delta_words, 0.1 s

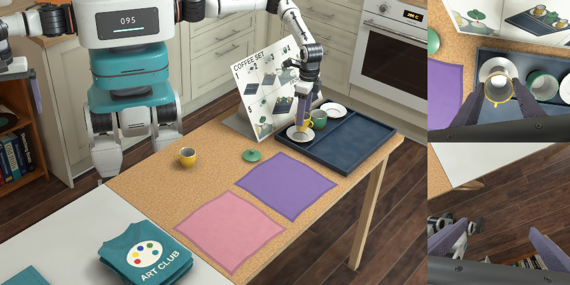R -587 857 1273, 0 100 0, -96 0 -27, 128. L 328 1048 1528, 0 100 0, 46 0 89, 57. Base. Camera 1931, 0 61 80, 100 -1 0

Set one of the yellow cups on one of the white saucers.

R right 0 L down 9 near 1 tipaway 0 close 10 B500500500
